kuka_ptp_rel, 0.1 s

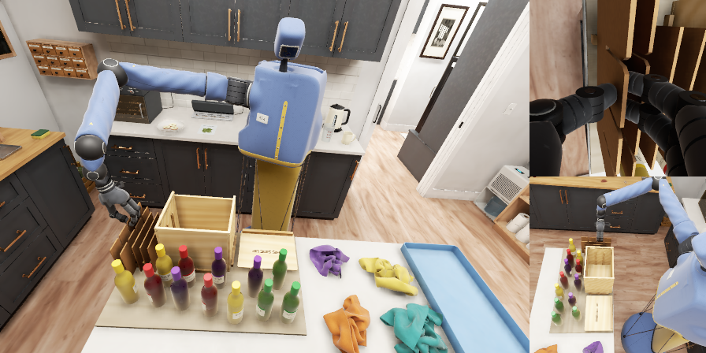R joints 108 56 -125 97 -63 21 21, 743 -422 192, -8 25 -97, -32 91 26, 0, tips 0 -12 176, 15 11 177, -15 11 177. Torso joints 853. Base. Camera 1250 305 1016, -77 -22 -59, -34 94 9

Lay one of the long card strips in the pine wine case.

PTP_REL {A1 0.45, A2 -0.14, A3 0.63, A4 0.94, A5 -1.39, A6 -1.63, A7 0.90}
